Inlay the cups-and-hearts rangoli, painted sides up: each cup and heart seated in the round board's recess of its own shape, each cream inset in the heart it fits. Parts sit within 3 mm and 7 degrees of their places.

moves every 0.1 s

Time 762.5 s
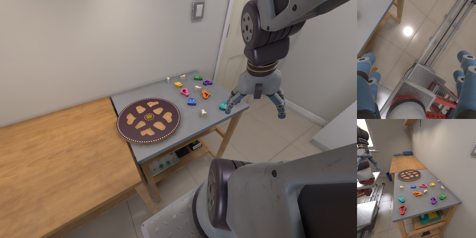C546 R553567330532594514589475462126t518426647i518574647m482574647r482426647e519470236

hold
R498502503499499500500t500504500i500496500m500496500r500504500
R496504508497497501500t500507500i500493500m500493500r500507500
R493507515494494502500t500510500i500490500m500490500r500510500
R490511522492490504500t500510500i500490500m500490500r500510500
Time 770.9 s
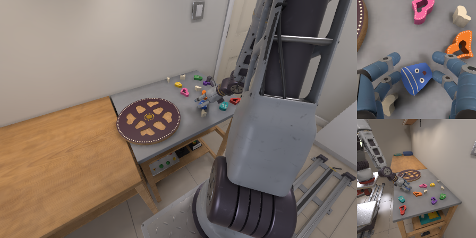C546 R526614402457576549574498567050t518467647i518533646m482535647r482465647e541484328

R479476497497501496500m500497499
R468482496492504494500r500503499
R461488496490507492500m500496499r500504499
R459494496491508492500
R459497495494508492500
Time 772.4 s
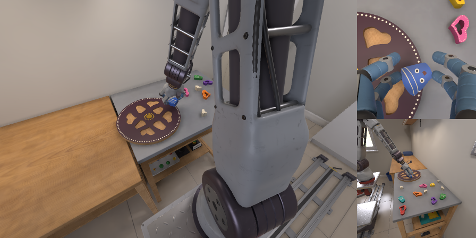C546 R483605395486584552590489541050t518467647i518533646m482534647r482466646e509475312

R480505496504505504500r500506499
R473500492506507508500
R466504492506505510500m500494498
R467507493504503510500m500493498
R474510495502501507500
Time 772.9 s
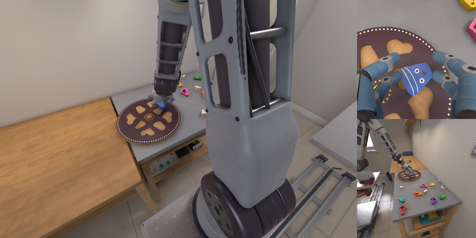C546 R468607392481578560595498533050t518467647i518533646m482534646r482466646e502477313

R484510497500499503500
R493508499499499500500
R498504500r500507499
Rm500493499
hold
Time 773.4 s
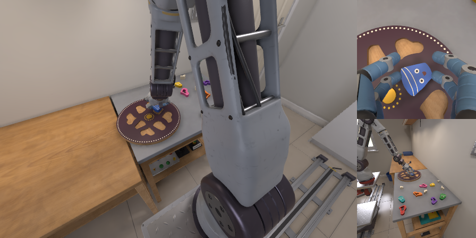C546 R464611391479578559594500533050t518467647i518533646m482534646r482466646e498479315

Rr500508499
R500501500m500493500r500508500
R499504500499499499500
R499506500498498499500
R499506500498498499500r500508499
R500505500
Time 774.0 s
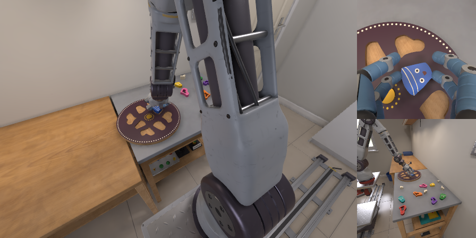C546 R463613391479579557594500535050t518467647i518533646m482534647r482466647e498480317

R500505499m500492499
R500505499r500508498
R500505500
R500504500
Rm500492498r500508498
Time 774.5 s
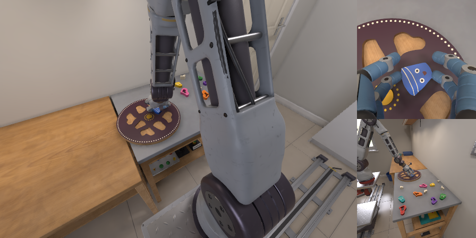C546 R463615391479579557594500535050t518467647i518533646m482534647r482466647e497481319

Rm500491498
hold
Rr500509498
Rt500496500i500504500m500495499r500505499
Rt500493500i500507500m500499499r500501499
Rt500494500i500506500m500500499r500500499
Rm500501499r500499499
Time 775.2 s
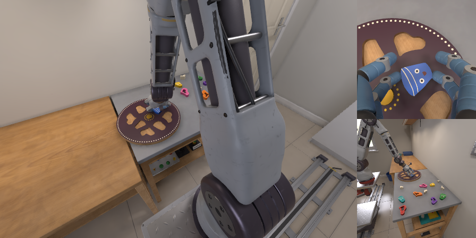C546 R463615391479579557594500535062t518461647i518539646m482535646r482465646e497481319

Rm500502500r500499500
Rm500502500r500498500
Rm500503500r500497500
Rm500503501r500496501
Rm500503501
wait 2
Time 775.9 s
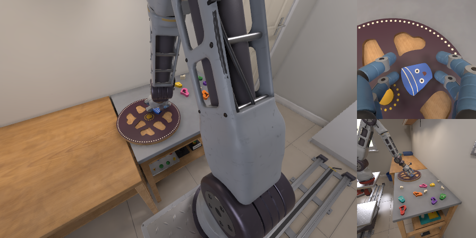C546 R463615391479579557594500535063t518460647i518539646m482539647r482460647e497481319

R500494500t500504500i500497500m500496500r500504500
R501486501t500505499i500493499m500493499r500507499
R506479507500501500500t500517497i500476496m500476495r500524495
R512476515501503500500t500501500i500499500m500499500r500501500
R521480526502506501500
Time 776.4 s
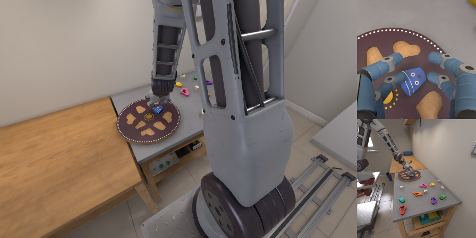C546 R466607394480579558594500534037t518472645i518525645m482525645r482475644e501478314

R529486536503509501500
R534494541504511501500
R536497542505512501500
R536500543505512500500
R535501542505511500500
